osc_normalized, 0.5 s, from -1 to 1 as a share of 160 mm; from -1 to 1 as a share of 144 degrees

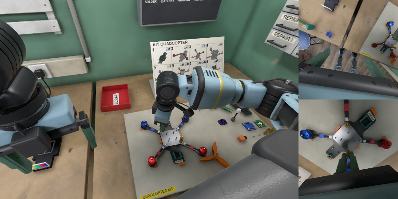R 455 -233 894, 0 0 -100, -73 69 0, 11. L 360 67 1097, 0 0 -100, 0 -100 0, 110. Base. Head -25 43. Camera 163 -35 1369, 66 -31 -68, -42 -91 0

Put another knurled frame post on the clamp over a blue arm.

[-0.004, 0.005, -0.028, 0.000, 0.000, 0.000, 1.00, 0.000, 0.000, 0.000, 0.000, 0.000, 0.000, -1.00, 0.000, 0.000, 0.000, 0.000, 0.000]
